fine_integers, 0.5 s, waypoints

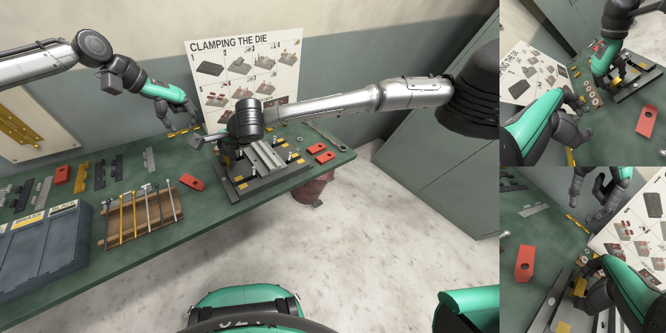R 495 20 51, -1 0 -100, 93 37 0, 35, tips 15 21 124, 24 71 125, 6 71 125, -10 43 56, -22 41 51. L 560 148 133, 1 0 -100, -38 92 0, 30, tips 15 -24 124, 24 -69 125, 6 -69 125, -10 -40 66, -21 -39 59. Base. Camera 143 -8 427, 64 -7 -76, -9 -100 1
49493,1976,5137,-17561,-25984,28,3454,1512,2144,12427,2350,7072,12549,617,7123,12508,-994,4295,5576,-2166,4142,5118,55965,14788,13289,-6125,30756,-47,3041,1493,-2390,12386,2368,-6929,12530,595,-6933,12538,-1022,-3993,6601,-2124,-3933,5923,0,0,0

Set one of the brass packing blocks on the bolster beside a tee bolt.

49437,1991,5817,-17556,-25978,46,3879,1549,1899,12441,2378,7361,12540,625,7394,12524,-1026,4240,5584,-2125,4140,5115,55982,14784,13277,-6125,30758,-47,3068,1496,-2406,12382,2415,-6909,12528,592,-6938,12535,-1029,-3982,6595,-2087,-3939,5932,-1,-3,-3
